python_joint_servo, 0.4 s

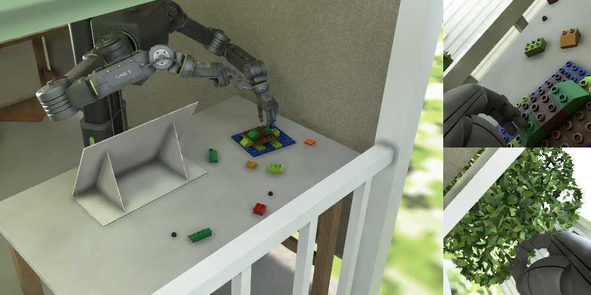R joints 110 97 -88 127 79 -45 23, 470 -340 416, 49 13 -86, 83 22 50, 0, tips 28 65 79, 24 92 102, 5 34 54, -8 32 50, -18 31 46. L joints 39 43 -57 103 50 -53 6, 504 114 62, 2 -2 -100, -72 70 -3, 36, tips 13 -15 104, 20 -63 104, 5 -64 105, -8 -34 55, -18 -32 50. Torso joints 764. Base. Camera 806 -1604 1077, -22 81 -55, 96 27 0
right.servo_j([1.927, 1.693, -1.543, 2.224, 1.377, -0.784, 0.409])
right.gripper.move(0.000)
right.move_thumb(0.028, 0.065, 0.079)
right.move_index(0.024, 0.092, 0.102)
right.move_middle(0.005, 0.034, 0.054)
right.move_ring(-0.008, 0.032, 0.050)
right.move_little(-0.018, 0.031, 0.046)
left.servo_j([0.673, 0.749, -1.002, 1.806, 0.880, -0.920, 0.112])
left.gripper.move(0.036)
left.move_thumb(0.013, -0.015, 0.104)
left.move_index(0.020, -0.063, 0.104)
left.move_middle(0.005, -0.064, 0.105)
left.move_ring(-0.008, -0.034, 0.055)
left.move_little(-0.018, -0.032, 0.050)
torso.move(0.764)
base.move(0.000, 0.000, 0.000)

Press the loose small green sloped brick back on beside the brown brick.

right.servo_j([1.927, 1.688, -1.542, 2.219, 1.378, -0.786, 0.409])
right.gripper.move(0.030)
right.move_thumb(0.020, 0.011, 0.106)
right.move_index(0.020, 0.090, 0.104)
right.move_middle(0.005, 0.055, 0.099)
right.move_ring(-0.008, 0.033, 0.053)
right.move_little(-0.018, 0.031, 0.047)
left.servo_j([0.673, 0.737, -1.016, 1.785, 0.873, -0.932, 0.107])
left.gripper.move(0.038)
left.move_thumb(0.013, -0.014, 0.104)
left.move_index(0.021, -0.066, 0.106)
torso.move(0.763)
